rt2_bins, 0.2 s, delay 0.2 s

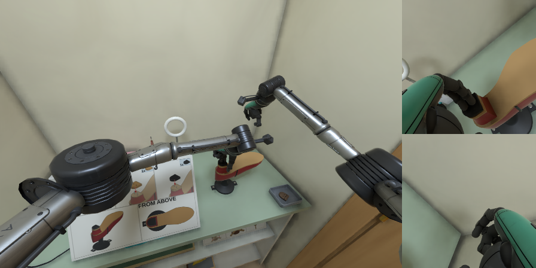R 634 -362 1141, 1 -25 -97, 100 5 0, 28, tips 16 18 106, 16 77 108, 6 43 74, -10 40 66, -21 39 59. L 503 -194 1031, 2 2 -100, -100 -5 -2, 42, tips 15 -18 125, 24 -75 126, 6 -75 125, -10 -41 61, -22 -40 55. Base. Camera 107 -16 1423, 85 -15 -51, -18 -98 1

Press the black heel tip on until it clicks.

0 128 128 128 128 128 128 182 128 128 128 128 128 128 128 128 128 128 128 128 128 128 128 128 128 122 128 128 128 142 128 128 128 128 128 128 129 128 128 128 128 129 128 128 129 128 128 128
